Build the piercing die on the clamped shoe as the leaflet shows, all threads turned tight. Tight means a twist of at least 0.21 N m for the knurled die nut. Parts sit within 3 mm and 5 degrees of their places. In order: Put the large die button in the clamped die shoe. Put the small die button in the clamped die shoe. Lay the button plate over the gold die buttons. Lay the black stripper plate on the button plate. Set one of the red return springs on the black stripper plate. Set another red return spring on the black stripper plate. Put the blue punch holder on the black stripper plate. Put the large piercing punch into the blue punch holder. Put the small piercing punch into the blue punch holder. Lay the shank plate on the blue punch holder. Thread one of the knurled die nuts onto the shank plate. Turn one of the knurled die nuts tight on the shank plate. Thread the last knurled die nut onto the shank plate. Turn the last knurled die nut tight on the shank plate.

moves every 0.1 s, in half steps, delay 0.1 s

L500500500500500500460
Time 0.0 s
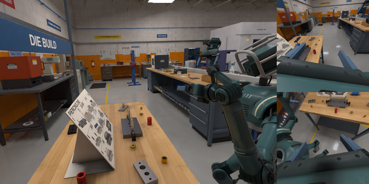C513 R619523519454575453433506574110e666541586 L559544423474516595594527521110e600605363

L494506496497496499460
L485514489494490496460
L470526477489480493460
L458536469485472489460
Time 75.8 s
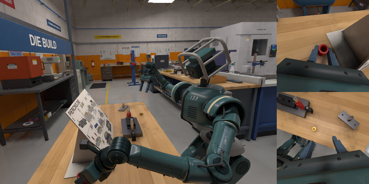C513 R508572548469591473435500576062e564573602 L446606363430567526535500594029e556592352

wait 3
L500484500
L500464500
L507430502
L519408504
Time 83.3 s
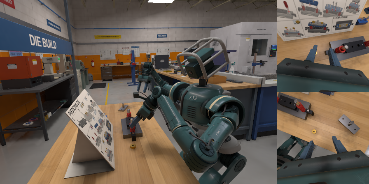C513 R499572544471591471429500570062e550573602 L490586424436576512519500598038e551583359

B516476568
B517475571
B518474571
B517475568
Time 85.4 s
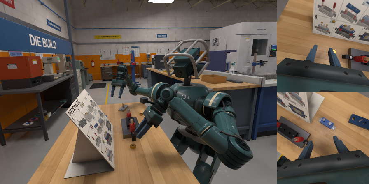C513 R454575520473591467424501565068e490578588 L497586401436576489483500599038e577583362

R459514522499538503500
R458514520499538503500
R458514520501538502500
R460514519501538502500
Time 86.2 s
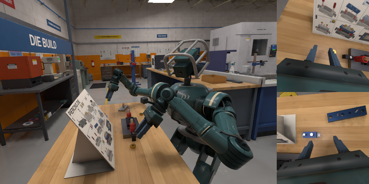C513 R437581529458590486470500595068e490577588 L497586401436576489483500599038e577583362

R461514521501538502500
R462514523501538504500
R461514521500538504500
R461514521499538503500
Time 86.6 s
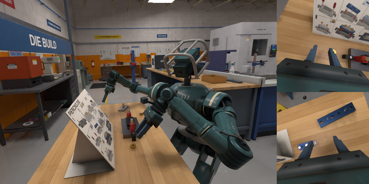C513 R429584534455589499497500600068e491570589 L497586401436576489483500599038e577583362

R461512521501538502500
R463514520501538502500
R463514520501538502500
R463516520499538503500
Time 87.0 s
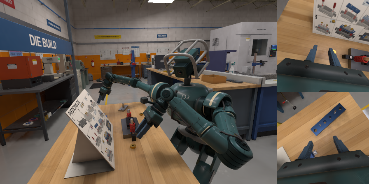C513 R421587539455589512526500597068e492555587 L497586401436576489483500599038e577583362

R463514520501538502500
R463514520501538502500
R464514518501538502500
R465516520501538504500e476476464
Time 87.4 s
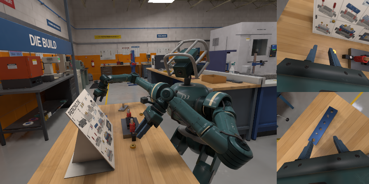C513 R413590543460588524552500586068e488546580 L497586401436576489483500599038e577583362

R465518520501538504500
R467518519501536502500
R467518519501536502500
R468520518501538502500
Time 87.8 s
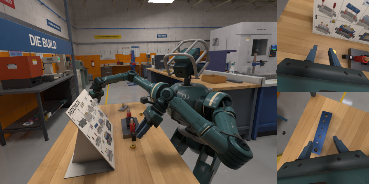C513 R406594547467588535573500568068e483542571 L497586401436576489483500599038e577583362

R468522518501538502500
R470526518501538502500
R474528516503536501500
R483526511502530499500
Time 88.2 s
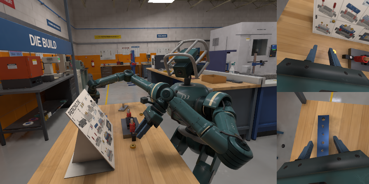C513 R399599551477587544589500545068e476541560 L497586401436576489483500599038e577583362

R491522505500522500500
R499512503501512502500
hold
R500500500500500500500
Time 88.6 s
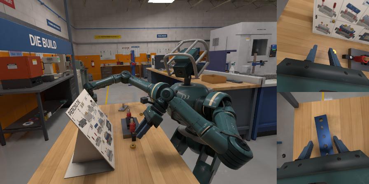C513 R397602553484587547595500533068e473542557 L497586401436576489483500599038e577583362

hold
R500500500
R502502499
R503510503
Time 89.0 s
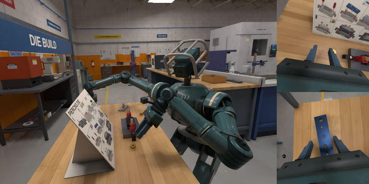C513 R397602553484587547595500533068e473543557 L497586401436576489483500599038e577583362

R503522507500502500500
R503532507
R503536503
R503530501
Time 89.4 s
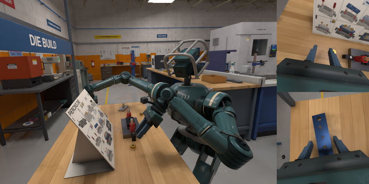C513 R398608554484587547595500532068e473544558 L497586401436576489483500599038e577583362

R500522500
hold
R500504500
hold
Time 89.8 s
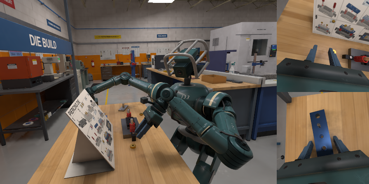C513 R398611554484587547595500532068e473545557 L497586401436576489483500599038e577583362

hold
R500498500500500500460
R500498500500500500460
R500500500500500500460
R500500500500500500460
R500500500500500500460
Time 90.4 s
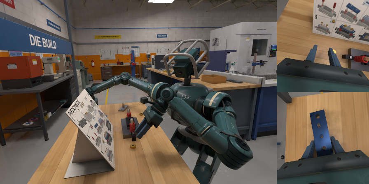C513 R398611554484587547595500532050e473545558 L497586401436576489483500599038e577583362

R500500500500500500490
R500500500500500500490
R500500500500500500490
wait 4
R502484499500498500500
R503468497500492500500
R515452488500480500500e523486532
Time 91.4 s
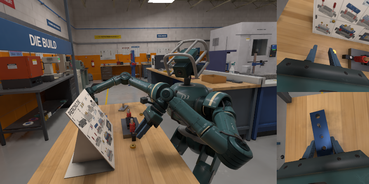C513 R398610554484587547594500534050e474544559 L496587401437577489483500599038e577583362

R530448478501468502500
R541450472501462502500
R546458470501460502500
R548466469500462500500
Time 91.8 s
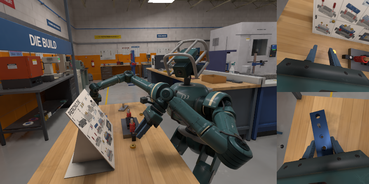C513 R406602549471587541582500557050e481543570 L496586401437576489483500599038e577583362

R548472469500462500500
R546474470502462499500
R548474469501462502500
R550476468500462500500
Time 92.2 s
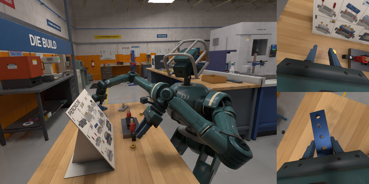C513 R415598542461587531563500578050e488546580 L496586401437576489483500599038e577583362

R551476470500462500500
R551476470500462500500
R551478470500462500500
R551480470501462502500e505586524
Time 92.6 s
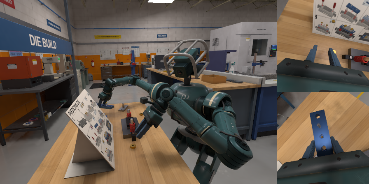C513 R426595536454587519538500592050e492557588 L496586401436576489483500599038e577583362

R552478468501462502500e492602512
R551478466500462500500e487606499
R549478466500462500500e488584490 Le498500501
R550482468500462500500e495550493
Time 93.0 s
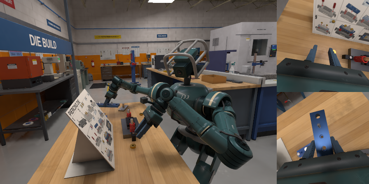C513 R436592529451587505510500599050e490578588 L497586401437576489483500599038e577583362

R551478466500462500500e503516501
R552478463500460500500e506498504
R550478462500460500500e503494503
R549480460500462500500
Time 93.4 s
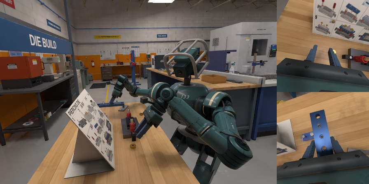C513 R446589521452587491481500598050e490581588 L497586401436576489483500599038e577583362

R548476458498462501500
R548476458498460501500
R546476459500460500500
R545476455500460500500
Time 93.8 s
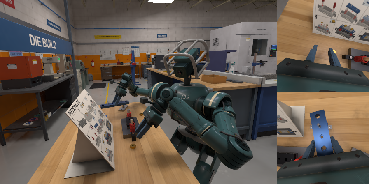C513 R456586513456587477454500589050e490577588 L496586401437576489483500599038e577583362

R544476453498462501500
R544476453498462501500
R542474452498460501500
R539472451500460500500
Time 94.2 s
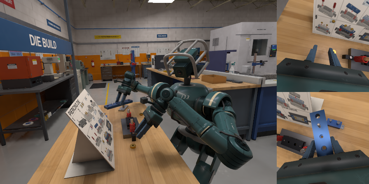C513 R465582503464587466431500572050e492566590 L497586401437576489483500599038e577583362

R537474450500460500500
R536474448498462501500
R533472447497462499500
R533470445497460499500
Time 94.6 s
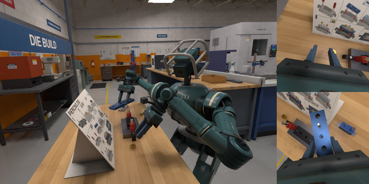C513 R472578493475587458413499550050e495550588 L497586401437576489483500599038e577583362

R530472444497460499500
R530476444497462499500
R531478446497462499500
R533484445496462500500
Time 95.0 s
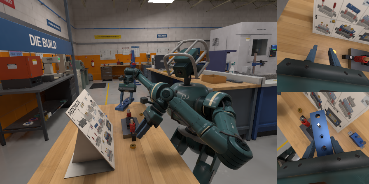C513 R479575482489587453403500523050e495538581 L497586401437576489483500599038e577583362

R531492446496460500500
R527508451497460499500
R522522462497462499500
R513526478497470499500
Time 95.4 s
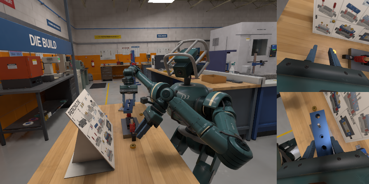C513 R485578472503587451400500494050e491533573 L497586401436576489483500599038e577583362

R505520492497480499500
R501508497497490499500
hold
hold
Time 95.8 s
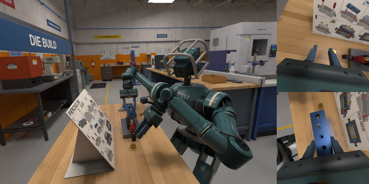C513 R485582471508587451401500484050e488534572 L497586401436576489483500599038e577583362

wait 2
R499496498496500500500
R496502495494498500500
R496510495
R499516498496500500500
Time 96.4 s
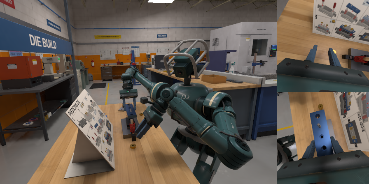C513 R485583470508586449401499484050e488535572 L497586401436576489483500599038e577583362

R500526500e492518501
R501532502e491518499
R500534500e493512498
R500520500e497506497
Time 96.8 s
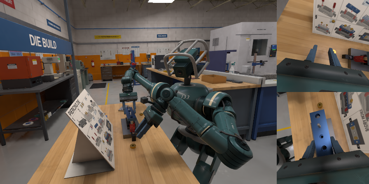C513 R484590470508585448401500484050e486538572 L497587401437576489483500599038e577583362

Re498504501
hold
R501494502
hold
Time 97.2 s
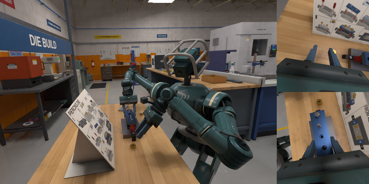C513 R484592470508585449401500484050e486538572 L497586401436576489483500599038e577583362

R502500499500498500512
hold
R503502501500500500500
hold
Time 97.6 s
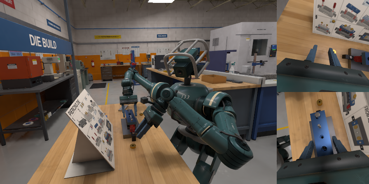C513 R485592470508585449401499484062e486538572 L497586401436576489483500599038e577583362

hold
hold
R500488500 L498482494500498500495
R496472501500504500500 L496464484500496500500
R486460503497514499500 L490452463499492503500
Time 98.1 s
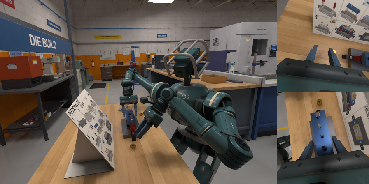C513 R485590470508585448401499484062e486537572 L496584400436576488482500598033e576581362

R475456507496526500500 L487448443499490503500
R464460512496534500500 L483448427499488503500
R457466516494536500500 L483454425501490502500
R453472518494534500500 L483464438501492502500
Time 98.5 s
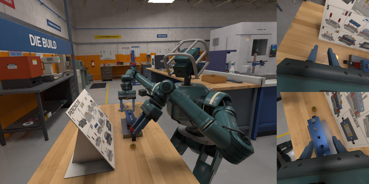C513 R479582472498584445400500503062e490537576 L494574388436575483475500597033e578576361

R449474519496534501500 L487474456498494501500
R449476519496536501500 L493486477498496501500
R449478519494536502500e509508512 L499496492
R448480520494534502500
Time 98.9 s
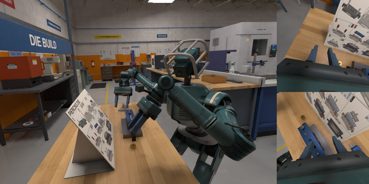C513 R469577476484581444404500528062e492538580 L492569380437575481472500596033e578574361

R446480520495534504500
R448480522497536503500
R450480521497536503500 L500500500
R448480522495534504500
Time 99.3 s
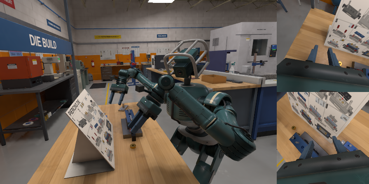C513 R458573480469579448414500551062e494537580 L492569380437575481472500596033e578575361

R450482521495534504500
R460484519497528503500
R471488513499520503500
R483494506499512503500
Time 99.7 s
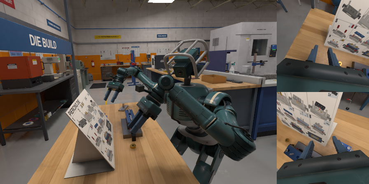C513 R449569484456577453427500569062e496535580 L492569380437575481472500596033e578575361

R494498502
R500500500500500500500
hold
R500500500
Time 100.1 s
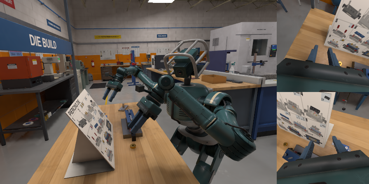C513 R447569485454577455430500571062e496534580 L492569380437575481472500596033e578575361

B500500499
B498499494
B495496485
B492492474
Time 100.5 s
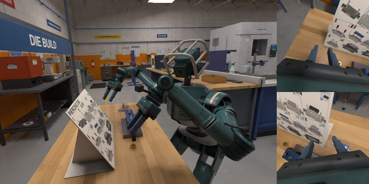C513 R447569488454577456431500572062e498534582 L490570382436575482474500596033e576575362

B488489463
B485486453
B482484444
B479482436
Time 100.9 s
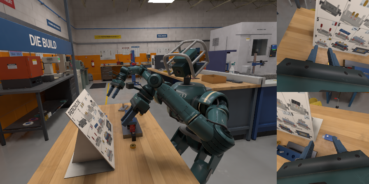C513 R451569513448577462441500581062e513534600 L479569403435575491486500599033e561575371

B477481429
B475479424
B474478420
B473477417
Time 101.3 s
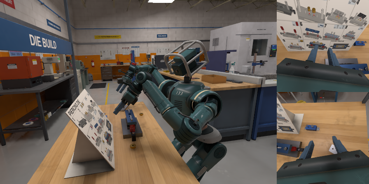C513 R463569554441577474459500591062e543534625 L467570440434575505508500600033e541575391

B473478416
B474478418
B474479421
B475479424
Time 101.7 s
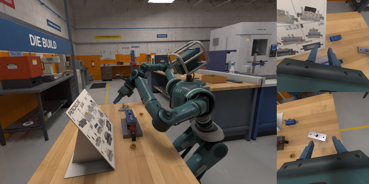C513 R486569594437577488482500598062e581534644 L463570482437575520531500595033e523574418

B477480430
B480482436
B483485445
B486487454
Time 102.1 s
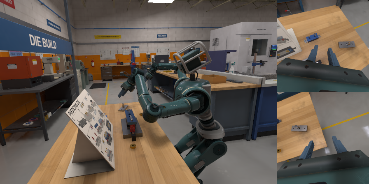C513 R511569621436576500501500600062e614534653 L468569516442575532549500587033e514574441

B488490464
B492493474
B496496486
hold
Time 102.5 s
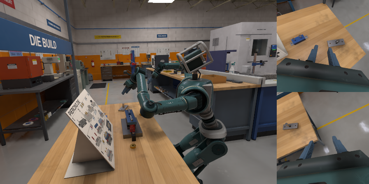C513 R524569631436576506509500600062e628534654 L472569530445575536556500583033e512574451

hold
hold
hold
hold
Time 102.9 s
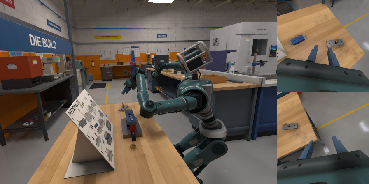C513 R523569631436577506509500600062e628534654 L472569530445575537556500583033e512575451

Le502490493
Le507474485
Le510462477
Le514456474
L499502498e514458475
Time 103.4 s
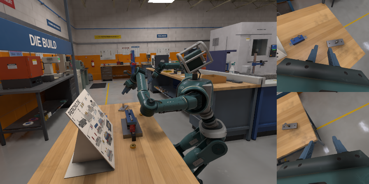C513 R524569631436577506509500600062e628535654 L472569530445575536555501583033e514568447

Le514460480
hold
hold
hold
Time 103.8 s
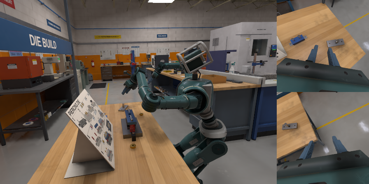C513 R524569631436577506509500600062e628534654 L472569530445575536555500583033e516563444

L481510490500496500500
L460524479500494500500
L434540467501490502500
L417548461503486503500
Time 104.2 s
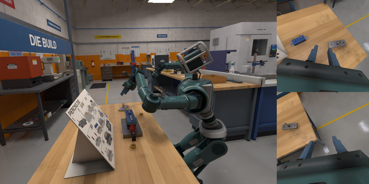C513 R524569631436577506509500600062e628534654 L466573527444575535553500585033e516566442

L409552457503484503500
L406552456501484504500
L408552456501484504500
L411550457501484504500
